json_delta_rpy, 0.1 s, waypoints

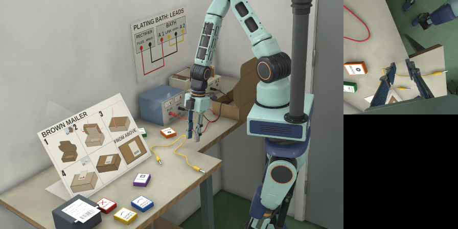R 354 83 61, 10 17 -98, -89 45 -2, 35. Base. Camera -263 1684 993, 37 -82 -43, -93 -37 -8

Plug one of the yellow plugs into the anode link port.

{"arm": {"position": {"x": -3.6, "y": 30.4, "z": 0.1}, "rotation": {"roll": 2.9, "pitch": -1.0, "yaw": 9.0}}, "base": {"forward": -0.2, "left": 0.3, "turn_left": 0.0}}
